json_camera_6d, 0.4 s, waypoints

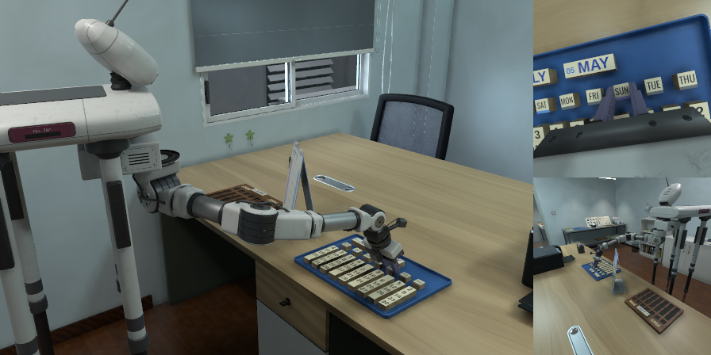R 383 276 1519, 40 73 56, 60 25 -76, 25. Base. Camera 1558, -3 -94 -34
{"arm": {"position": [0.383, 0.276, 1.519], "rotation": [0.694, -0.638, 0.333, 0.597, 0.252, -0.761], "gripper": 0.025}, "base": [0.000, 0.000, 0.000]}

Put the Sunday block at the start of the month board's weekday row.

{"arm": {"position": [0.383, 0.269, 1.517], "rotation": [0.694, -0.638, 0.333, 0.598, 0.252, -0.761], "gripper": 0.018}, "base": [0.000, 0.000, 0.000]}
